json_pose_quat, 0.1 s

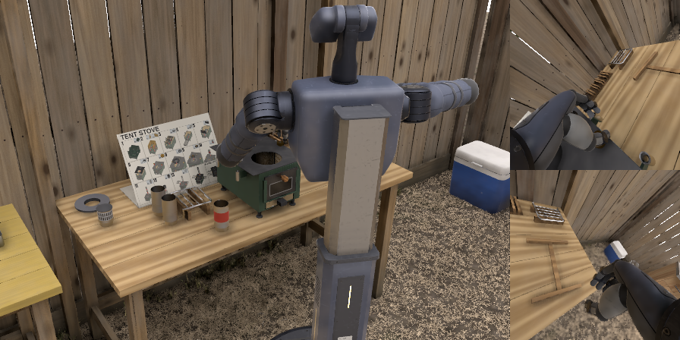R 566 -323 977, 1 1 -100, 86 -50 0, 28, tips 15 25 124, 21 68 125, 4 69 125, -13 69 122, -28 71 109. L 620 40 947, 13 -2 -99, -99 6 -13, 37, tips 23 -21 124, 24 -74 126, 6 -73 125, -10 -40 66, -21 -39 60. Base. Camera -1337 478 1836, 88 -15 -46, -16 -99 1
{"right": {"position": [0.566, -0.323, 0.977], "rotation": [0.003, -0.867, -0.499, -0.005], "gripper": 0.028, "thumb": [0.015, 0.025, 0.124], "index": [0.021, 0.068, 0.125], "middle": [0.004, 0.069, 0.125], "ring": [-0.013, 0.069, 0.122], "little": [-0.028, 0.071, 0.109]}, "left": {"position": [0.620, 0.040, 0.947], "rotation": [0.041, -0.683, 0.727, -0.052], "gripper": 0.037, "thumb": [0.023, -0.021, 0.124], "index": [0.024, -0.074, 0.126], "middle": [0.006, -0.073, 0.125], "ring": [-0.010, -0.040, 0.066], "little": [-0.021, -0.039, 0.060]}, "base": [0.000, 0.000, 0.000]}

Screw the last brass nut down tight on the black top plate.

{"right": {"position": [0.565, -0.321, 0.979], "rotation": [0.001, -0.867, -0.499, -0.005], "index": [0.021, 0.069, 0.125], "middle": [0.004, 0.068, 0.126], "ring": [-0.013, 0.069, 0.121], "little": [-0.028, 0.071, 0.110]}, "left": {"position": [0.623, 0.062, 0.944], "rotation": [0.042, -0.683, 0.727, -0.046], "gripper": 0.053, "thumb": [0.004, -0.006, 0.123], "little": [-0.021, -0.039, 0.059]}, "base": [0.000, 0.000, -0.001]}
